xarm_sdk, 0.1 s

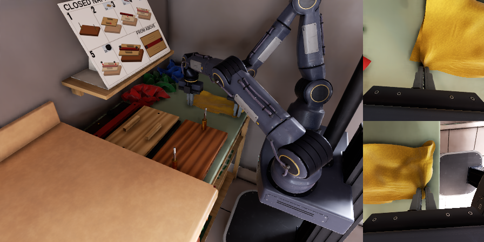R 334 -152 15, 2 0 -100, -100 0 -2, 8. L 570 -134 14, -1 0 -100, -100 0 1, 2. Base. Camera 161 797 680, 35 -71 -61, -89 -45 1
right.set_servo_cartesian([333.7, -152.0, 14.5, -179.0, 0.2, -90.1])
right.set_gripper_position(60)
left.set_servo_cartesian([570.1, -134.1, 13.6, 179.6, -0.2, -89.9])
left.set_gripper_position(13)
base.move(0.0, 0.0, 0.0)

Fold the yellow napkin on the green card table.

right.set_servo_cartesian([330.6, -152.9, 14.2, -179.6, 0.0, -90.0])
right.set_gripper_position(57)
left.set_servo_cartesian([573.4, -133.2, 14.2, 180.1, 0.0, -89.7])
left.set_gripper_position(10)
base.move(0.0, 0.1, 0.0)
